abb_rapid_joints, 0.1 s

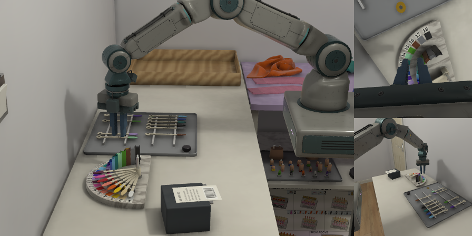R joints -11 57 12 63 -12 61 -49, 690 200 115, 0 -1 -100, -96 29 0, 17. Torso joints 534. Base. Camera 433 1792 806, 5 -93 -37, -100 -5 0
MoveAbsJ [-11.5,57.4,12.3,63.2,-12.3,60.6,-49.1], vmax, fine, tool0;
g_MoveTo 17.0;
Set_torso [534.4];
Set_base [0.0,0.0,0.0];

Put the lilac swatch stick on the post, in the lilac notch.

MoveAbsJ [-4.0,58.4,18.0,64.8,-18.1,59.2,-76.9], vmax, fine, tool0;
